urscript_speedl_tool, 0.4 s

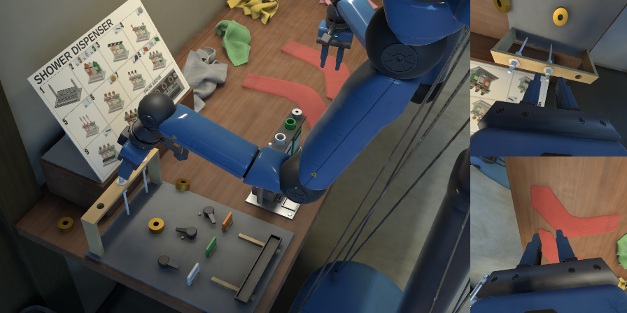R 285 921 1302, -1 100 2, -96 -1 28, 32. L -235 910 869, -39 91 17, -38 1 -92, 32. Base. Camera 1910, 1 71 71, 100 -1 0

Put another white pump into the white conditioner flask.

speedl(in_tool([0.000, 0.000, 0.000, 0.00, 0.00, 0.00]), a=5) # right
rq_move(169) # right
speedl(in_tool([-0.006, 0.007, 0.007, -0.01, 0.00, -0.03]), a=5) # left
rq_move(169) # left
set_base([0.000, 0.000, 0.000])
